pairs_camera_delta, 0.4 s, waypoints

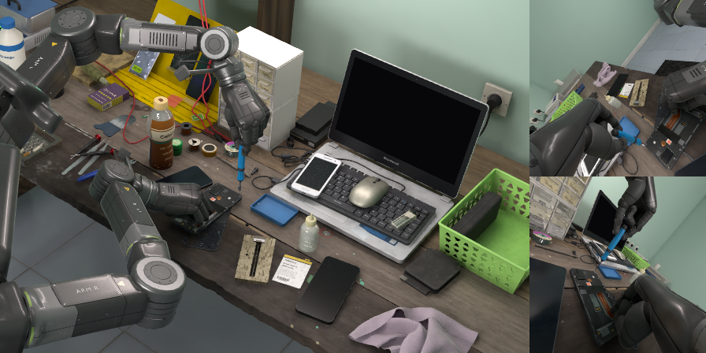R -138 90 1849, 34 64 69, 93 -35 -13, 0, tips 21 44 80, 18 48 125, 6 44 75, -10 40 66, -22 39 60. L -47 -60 1844, -1 78 63, -56 -52 64, 3, tips 15 -34 124, 16 -58 126, 7 -45 62, -10 -43 56, -22 -42 51. Camera 1264, 7 -77 -63

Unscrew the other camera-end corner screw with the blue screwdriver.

R: position x=+1 y=+0 z=+0 thumb thumb_x=+0 thumb_y=+0 thumb_z=+0 index index_x=+0 index_y=+0 index_z=+0 middle middle_x=+0 middle_y=+0 middle_z=+0 ring ring_x=+0 ring_y=+0 ring_z=+0 little little_x=+0 little_y=+0 little_z=+0 | L: position x=+1 y=+1 z=+0 rotation rx=-3.6 ry=+33.0 rz=+26.9 grip=-3 thumb thumb_x=+2 thumb_y=-14 thumb_z=-4 index index_x=+2 index_y=+14 index_z=-5 middle middle_x=+0 middle_y=+1 middle_z=+1 ring ring_x=+0 ring_y=+0 ring_z=+0 little little_x=+0 little_y=+0 little_z=+0
